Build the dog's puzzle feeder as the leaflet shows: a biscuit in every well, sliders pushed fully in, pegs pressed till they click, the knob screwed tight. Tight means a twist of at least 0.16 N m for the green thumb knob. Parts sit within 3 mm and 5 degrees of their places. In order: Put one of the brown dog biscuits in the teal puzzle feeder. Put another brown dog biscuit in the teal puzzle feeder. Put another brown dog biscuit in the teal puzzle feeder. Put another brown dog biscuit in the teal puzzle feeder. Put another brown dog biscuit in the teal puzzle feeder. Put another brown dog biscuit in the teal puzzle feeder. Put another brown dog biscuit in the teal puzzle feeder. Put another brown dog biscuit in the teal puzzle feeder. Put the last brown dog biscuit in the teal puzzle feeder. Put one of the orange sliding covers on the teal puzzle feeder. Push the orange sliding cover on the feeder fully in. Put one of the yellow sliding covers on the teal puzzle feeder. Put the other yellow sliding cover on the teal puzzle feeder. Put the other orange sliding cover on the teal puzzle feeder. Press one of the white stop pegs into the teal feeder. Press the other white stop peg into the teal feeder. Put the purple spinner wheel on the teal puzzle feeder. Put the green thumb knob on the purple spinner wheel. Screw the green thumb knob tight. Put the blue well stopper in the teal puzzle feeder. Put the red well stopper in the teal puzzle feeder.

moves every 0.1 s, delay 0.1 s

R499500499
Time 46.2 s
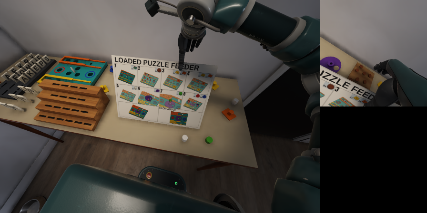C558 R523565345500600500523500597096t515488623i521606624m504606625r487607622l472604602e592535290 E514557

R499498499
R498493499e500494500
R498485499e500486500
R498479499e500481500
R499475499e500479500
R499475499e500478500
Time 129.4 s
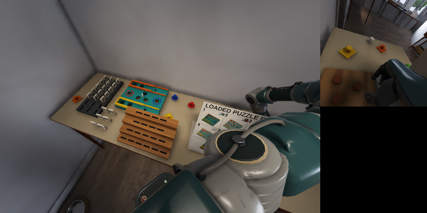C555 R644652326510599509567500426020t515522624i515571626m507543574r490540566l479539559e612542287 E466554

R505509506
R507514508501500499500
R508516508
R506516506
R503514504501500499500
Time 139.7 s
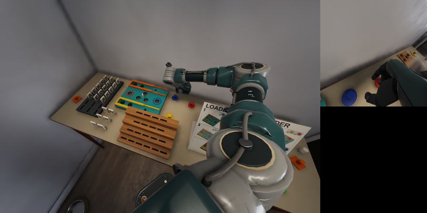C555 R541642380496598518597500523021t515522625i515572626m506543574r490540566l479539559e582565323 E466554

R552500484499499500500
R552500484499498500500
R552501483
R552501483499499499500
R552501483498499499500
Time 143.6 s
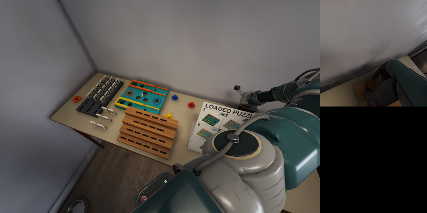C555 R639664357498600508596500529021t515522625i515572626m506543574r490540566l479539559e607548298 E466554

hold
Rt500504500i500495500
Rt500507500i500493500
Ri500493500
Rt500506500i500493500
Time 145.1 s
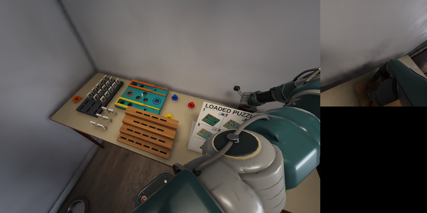C555 R639665357497600508596500529009t515529624i516562626m507544568r490540561l479540555e607548298 E466554

R497492499t501510497i501490497m500500497r500501497l500500498
R493484499500499500500t501509498i501491498m500500497l500501498
R482476501500497500500i501492498m500500497
R470471504500495500500t501508498m500501498r500501499l500501499e509489481
R462467506500492500500i500492498r499502499e508489482
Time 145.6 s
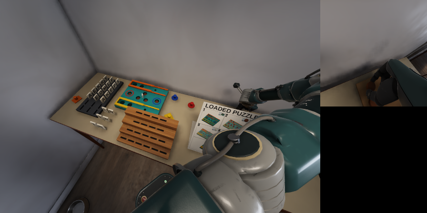C555 R634657357497600508595500532009t515529624i516563626m507544564r490541557l478541552e609544294 E465554

R458466507499490500500m500500501r499501500e506489484
R456468506498489499500t501507499l500500501
R454470507499488499500i501492498r500500501
R452474506499488500500m500500501
R450478506499489500500i501493498
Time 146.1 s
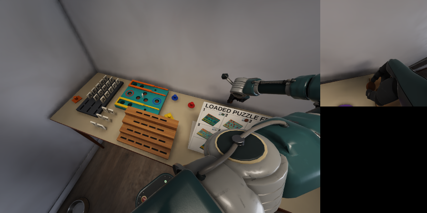C555 R611640361497600506587499550010t515529625i515563626m507544565r490542558l478541553e612538285 E466554

R448483505499490500500
R446488505499490500500r500500501
R445491504499490499500
R445494504499488499500
R445496503499487499500
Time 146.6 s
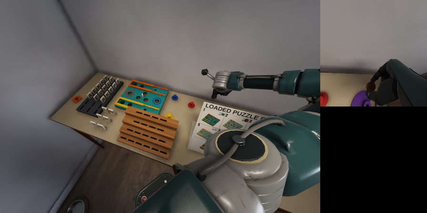C555 R586633364497600504576500564010t515529625i515563626m507544565r490542559l478541553e611540289 E466554

R445498502499486499500
R444501502499484500500
R444502502499484500500
R445503501499483499500
R445504501499483499500
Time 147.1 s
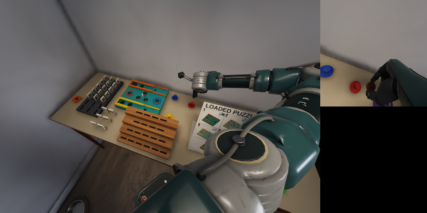C555 R556632365498600501556500583010t515529625i515563626m507544565r490542559l478541553e605548301 E466554

R445505501500483499500
R445505501500482499500
R445504501500482500500
R446504501500482500500e476514522
R446504501500482500500
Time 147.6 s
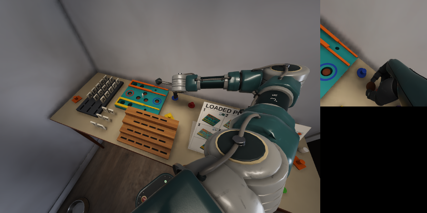C555 R523635366500600499522501597010t515529625i515563626m507544565r490542559l478541553e594559314 E466554

R445504501500483500500
R445505500500483501500
R446505501501483501500
R446505501501485500500
R446505501500486500500t499507498m500500501l501500501e463511517
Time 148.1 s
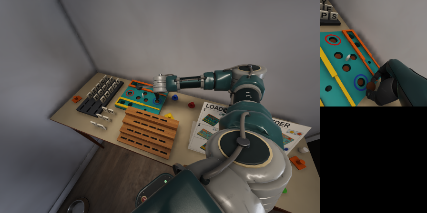C555 R494638367500600500490500600010t515529625i515563626m507544565r490542559l478541553e578568325 E466554

R446506502500486501500e462509515
R447507502501487501500e462510512
R449508501501486500500
R451508501500484500500
R456509501500482501500
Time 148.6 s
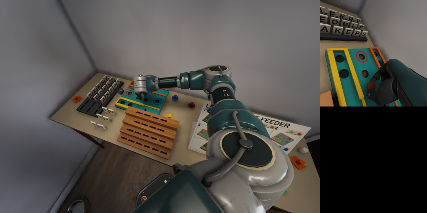C555 R468642368501600500467500594010t514529625i515563626m507544566r490542559l479541554e557574333 E466554

R460509502501482501500
R463511503501482501500
R463513503500482501500t502507498
R463516503500483500500e466503501
R464518503501485500500
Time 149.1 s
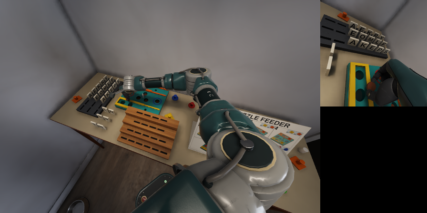C555 R446648370500600499437501578010t514529624i515563626m507544566r490542559l479541554e540577334 E466554

R474517502501491501500
R486514501500497501500
R495508500
hold
hold
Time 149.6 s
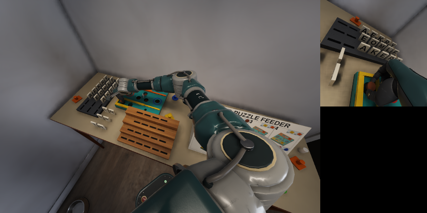C555 R434656372500600499427500568010t515529624i515563626m507544566r490542559l479541554e528580333 E466554

hold
hold
hold
R501499498
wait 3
R501503499
R501506499
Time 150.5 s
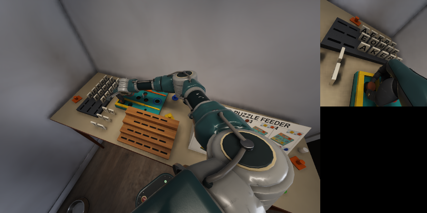C555 R434656371500600500427500568010t515529624i515563626m507544566r490542559l479541554e528580333 E466554

R501507499
R500505499501500499500t500505499i501495499
R500503498t500502500i500498500
Rt500499500i500501500
Rt500499500i500501500
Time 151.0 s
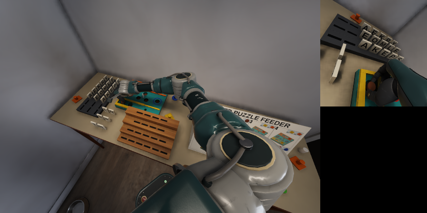C555 R435659372501600500427500568011t515528625i515564626m507544566r490542559l479541554e528582332 E466554

Rt500498500i500502500
Rt500498500
Rt500496500i499503500
Rt500498500i500504499m500500502r500499503l500499502
Rt501500500i500503499r500499504l500499504
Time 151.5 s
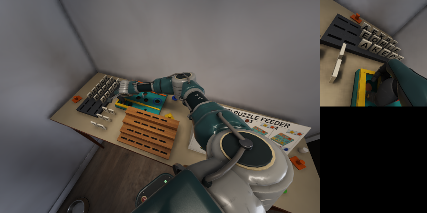C555 R435659372501600500427500568016t515525625i515567626m507544566r490542559l479541554e528582332 E466554

Rt500501500m500500502r500499504l500499504
Rm500500502r500499503l501499503
Ri500499500r500499503l501499502
Ri500499500m499500502r500500502
Rm499500502r500500501l500500501
Rm500500502r500500501
R500498499m500500502
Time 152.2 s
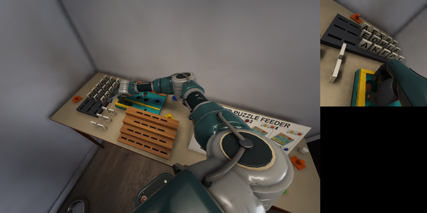C555 R435659372501600500427500568016t515525625i515569625m506544570r490540566l479539559e528582332 E466554

R501491499m500500502
R504482501500500501500t500497500i500503500m500500502
R513473506500502501500m500500502
R524466511500504500500m500500502e523481508
R534466512500506500500e531478507
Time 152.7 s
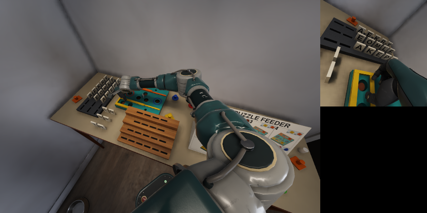C555 R439651374500600500428500570020t515523625i515571625m506544573r490540566l479539560e532579334 E466554

R540470511500507500500e536483503
R546478507500508500500e540488499
R551484502500508500500e545489495
R553489498500509499500
R554492497500510499500
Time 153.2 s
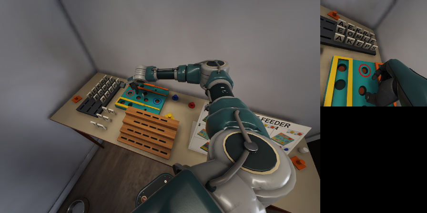C555 R463638378499600501439499579020t515522625i515572625m506543574r490540566l479539560e553570335 E466554

R553495496499511500500
R554496495499513500500
R554497494500514500500
R554498493500514499500
R554498493500515499500
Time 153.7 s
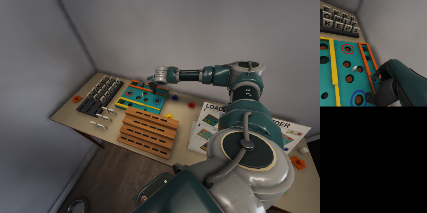C555 R492636377499600501459499591020t515522625i515572625m506543574r490540566l479539560e576565327 E466554

R554499493500516500500
R554499493499516500500
R554499493499516500500
R553499493500516499500
R553499493500517499500
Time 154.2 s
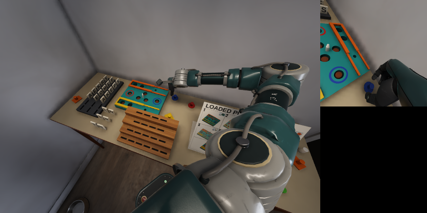C555 R522635374500600500488500599020t515522625i515572625m506543574r490540566l479539560e593559315 E466554

R554499493500517500500
R555499493500516500500
R554499492500515500500
R553500491499515499500e516485477
R553500491499515498500e514488477
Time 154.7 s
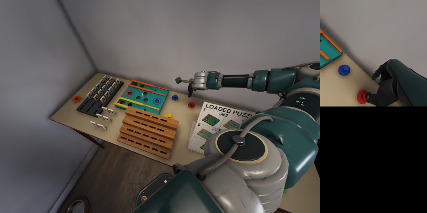C555 R551635371500600500519500598020t515522625i515572625m506543574r490540566l479539560e605549302 E466554

R553500492500515498500e513489477
R554501491499514498500
R553502489499513497500
R553503488499512497500
R553504488499511498500
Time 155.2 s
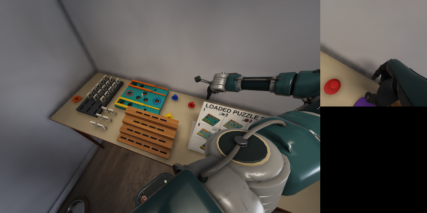C555 R580636366503600498544500590020t515522625i515572625m506543574r490540566l479539560e611542290 E465554

R552504488499510498500
R552505486498510497500
R551506485498511497500
R551508485499512498500
R550509484499513498500
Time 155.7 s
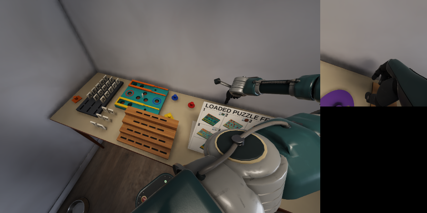C555 R606639360506600495559501581020t515522625i515572625m506543574r490540566l479539560e613537283 E466554

R550509483498514498500e501501498
R549510482498514498500e501504500
R549511482498513498500
R549511481498513498500
R548511482498513498500
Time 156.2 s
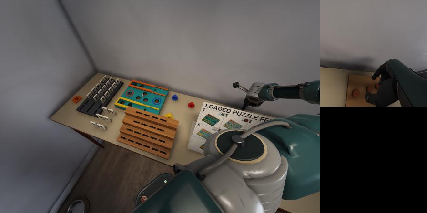C555 R637646350507599489579501561020t515522625i515572625m506543574r490540566l479539560e613537282 E466554

R546510483498511498500
R541510484498509498500
R529510488499507498500
R517509493500504499500
R507505497
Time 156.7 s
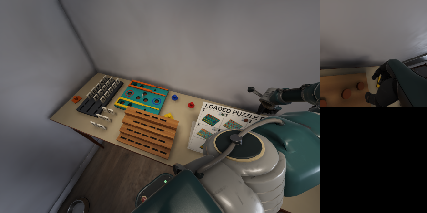C555 R657651343507599485588501547020t515522625i515572625m506543574r490540566l479539560e612540287 E466554

hold
hold
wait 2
R497500499
hold
hold
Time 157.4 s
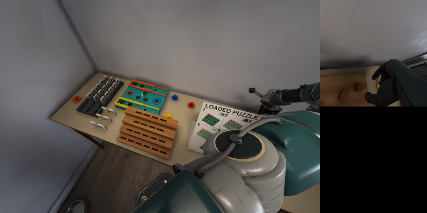C555 R659653342508599485589500546020t515522625i515572625m506543574r490540566l479539560e611541288 E466554

hold
R497504500
R496510501
R497515502500501500500
R497517502
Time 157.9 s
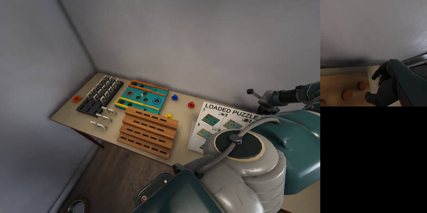C555 R658656343507599485589500546020t515522625i515572625m506543574r490540566l479539560e611542290 E466554

R497516501
R497513500500500499500
R498511499
R499509499
R498505499
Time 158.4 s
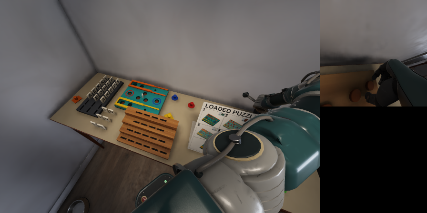C555 R658664343508598485589500545020t515522625i515572625m506543574r490540566l479539560e608548296 E466554

hold
hold
Rt500504500i500498500
R499499499t500506500i500495500
Rt500506500
Rt500505500i500495500
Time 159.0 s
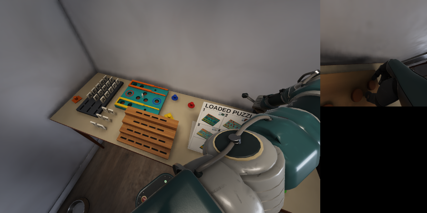C555 R658665343508599485589500545016t515525625i515570625m506543574r490540566l479539560e607549297 E466554

Rt500505500i500495500
Rt500504500i500495500
Rt500501499i500498499
Rt501505498i501495498m500500499r500500499l500500499
Rt501510497i501491497m500500497r500500497l501500497
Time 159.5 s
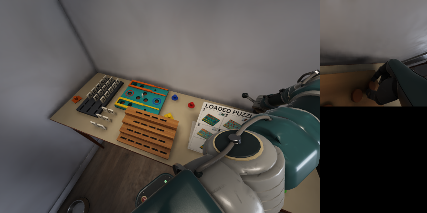C555 R658665343508598485589500545009t515530625i515565626m506543574r490540566l479539560e607549297 E466554

Rt501512497i501489497
Rm500500497r500500497l501501497
Rm500500497r500500497l501500497
Rm500500497l500500498
Rm500500497r500500497l500500498
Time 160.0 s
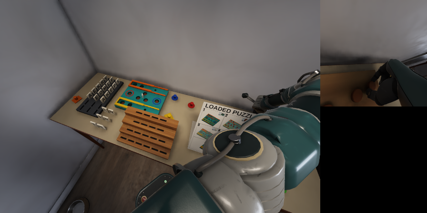C555 R658665343508598485589500545008t515531624i515564625m506544571r490540563l479540556e607549297 E466554

hold
R498498499t500509498i501491498m500500497r500501497l500501498
R497491499t500508498i501492498m500500497l500501498
R494483500t500507498i501493498m500500497r500501498
R485473503t500506498m500501498r500501499l500501499
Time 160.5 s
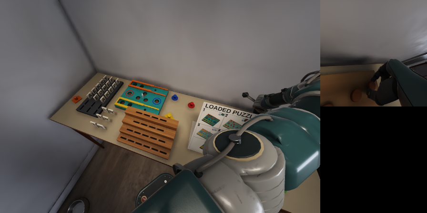C555 R657663343508598485589500545008t515531624i515564625m507544565r490541558l479541552e608548296 E466554

R475465507500499501500i501494498
R469460510501499501500t500506499i501495499r499501500
R466459511501499501500m500500501l500500501
R463461511501498501500t501505499
R460465511
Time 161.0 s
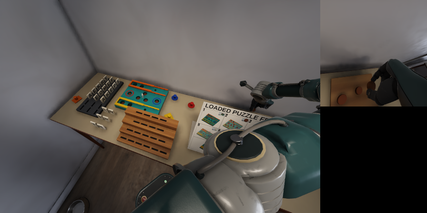C555 R643643349507599486588500547009t515531624i515565625m507545564r490542557l478541552e612537284 E466554

R456471511500499501500m500500501r500500501
R452476511501498501500t500505499
R448482510501496501500
R447487509501493501500e500507504
R446491508500490501500
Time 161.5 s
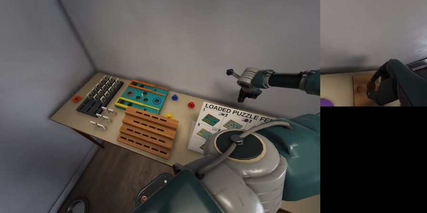C555 R618629354507599488586500552009t515530624i515565625m507545565r490542558l478541553e613533280 E465554

R445493508500487501500
R445496507501485501500
R445499506501484501500
R445500506501483501500
R445502506500482501500
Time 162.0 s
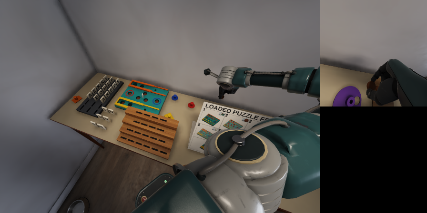C555 R589627359509599492569500572009t515530624i515565625m507545565r490542558l478541553e612537285 E466554

R447503505500482501500
R448503505501482501500
R449502505501482501500
R449502504501482501500
R450503504500481501500
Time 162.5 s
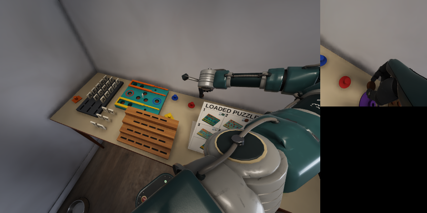C555 R561628362509599496541500591009t515530624i515565625m507545565r490542558l478541553e608544295 E466554

R450503504500481501500
R450502505501482501500
R450502505501482501500
R450502505500482501500
R449502504500482500500
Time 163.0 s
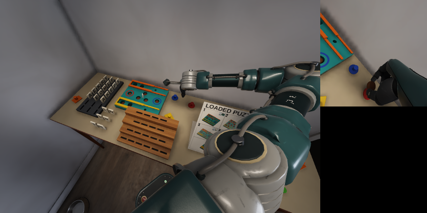C555 R536630365509600499510500599009t515530624i515565625m507545565r490542558l478541553e601553307 E466554

R448503504500482500500
R448503505500482500500e476515522
R447503504500482501500e473512522
R446503504501483501500e471514521
R446504504501484500500
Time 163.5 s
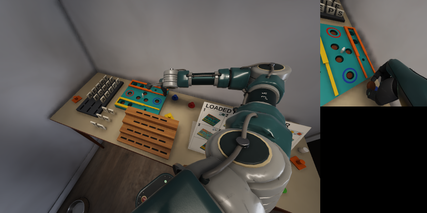C555 R508632368509600501476501597009t515530624i515565625m507545565r490542558l478541553e588562319 E466554

R446505504500485500500
R446507503500485501500
R448508501501486501500
R453509500501485500500
R458510500500483500500
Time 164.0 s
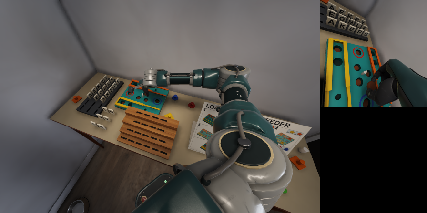C555 R477636370508600504447501585009t515530624i515565625m507545565r490542558l478541553e569571329 E465554

R463511499500482501500e476505507
R467513498501482501500e477504506
R471516496501482501500
R473521493500482500500
R474524492500483500500
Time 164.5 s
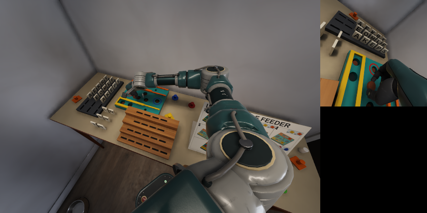C555 R460643370506600506424501565009t515530624i515565625m507545565r490542558l478541553e555574333 E465554

R475526492500485501500
R482523494501491501500
R490517496
R496509497500499500500
hold
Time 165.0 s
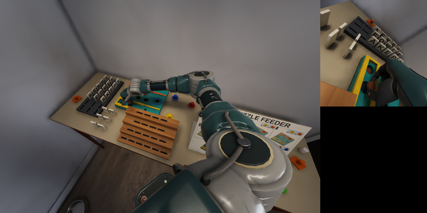C555 R449655367504600507412500547009t515530624i515565625m507545565r490542558l478541553e545580333 E466554

hold
R499499498
R499500498
R500502497
R500505496501501501500
R500506497
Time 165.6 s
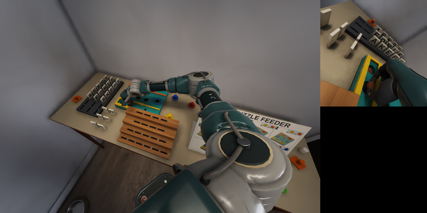C555 R448657367504600507412500547009t515530624i515565625m507545565r490542558l478541553e544581333 E466554

R500506498t500504499i500496499l501500501
R500504499t500501500i500499500l500500501
Rt500499500i500501500l500500499
Rt500499500i500501500l500500499
R500499498t500498500i500502500
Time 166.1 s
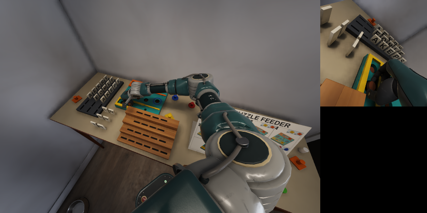C555 R448659366503600508412499547010t515530625i515566625m507545565r490542559l478541553e544583332 E466554

Rt500497500i500502500
Rt500497500i500502500l500500501
Rt500497500i500501500m500500502r500498503l501499503
Rm500500506l500499503
Rr501498504l500500503
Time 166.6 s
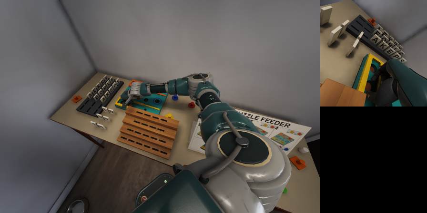C555 R448659366503600508412499547016t515526625i515568625m507544567r490541560l478540554e544583332 E466554

Rm500500502l500500503
Rm499500502r500500502l501500502
Rr500501503l501499503
Rm500500502r500500502l501499502
Rm500500502r500500502
hold
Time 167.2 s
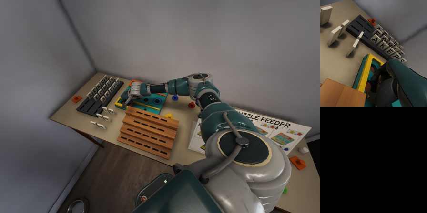C555 R448659366503600508412499548016t515525625i515568625m506544573r490540565l479539559e544583332 E466554

R501499498
Rm500500501
hold
hold
R501491499
R505482500500500499500t501498500i500502500
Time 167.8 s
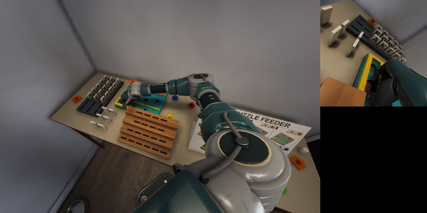C555 R449659366503600508412499548016t515525625i515568625m506544574r490540566l479539559e544583332 E466554

R516473504501505498500t501497500i500503500e514484504
R527468507502510498500e523482502
R532466508503514498500t500499500e526483500
R534468508503517498500
R536472507503519497500
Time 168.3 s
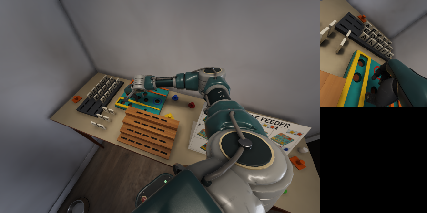C555 R459645369507599510419500559020t515522625i515571626m506544574r490540566l479539559e554575333 E466554

R538477505503519496500
R542480502503518497500
R547484500502518497500
R551487498502516496500
R552490496502514496500
